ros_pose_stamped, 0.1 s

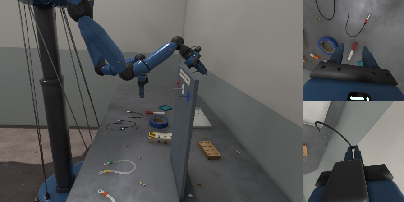R 736 -280 317, 71 -22 -67, 65 57 50, 9. L 412 -111 130, 3 -17 -99, 16 97 -16, 56. Base. Camera 135 -1260 520, 27 90 -34, 96 -27 5
right_pose: {position: {x: 0.7364, y: -0.2798, z: 0.3172}, orientation: {x: 0.454, y: 0.792, z: 0.090, w: 0.398}}
right_gripper: {position: 0.0088}
left_pose: {position: {x: 0.4120, y: -0.1114, z: 0.1301}, orientation: {x: 0.078, y: 0.993, z: -0.082, w: 0.022}}
left_gripper: {position: 0.0556}
base: {forward: 0.0000, left: 0.0000, turn_left: 0.000}

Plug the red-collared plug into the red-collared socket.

right_pose: {position: {x: 0.7353, y: -0.2817, z: 0.2990}, orientation: {x: 0.491, y: 0.777, z: 0.120, w: 0.375}}
right_gripper: {position: 0.0000}
left_pose: {position: {x: 0.3782, y: -0.0975, z: 0.0869}, orientation: {x: 0.156, y: 0.987, z: -0.031, w: 0.006}}
